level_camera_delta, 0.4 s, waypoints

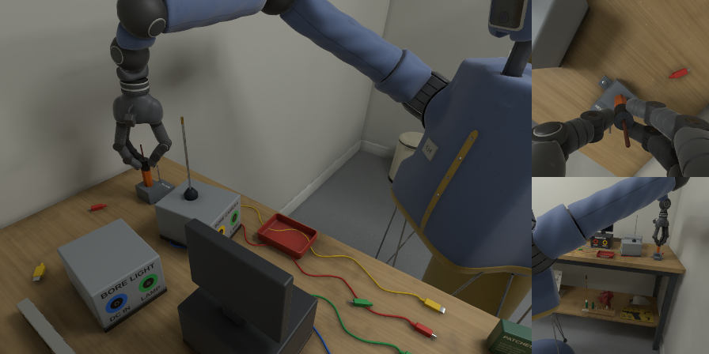R -295 429 721, -5 100 1, -100 -5 -3, 11, tips 0 -17 176, 15 16 178, -15 17 177. Base. Camera 552, 2 55 84, 100 -3 0

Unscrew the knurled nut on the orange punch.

R499500503499409499489t500511496i500492497m500490497
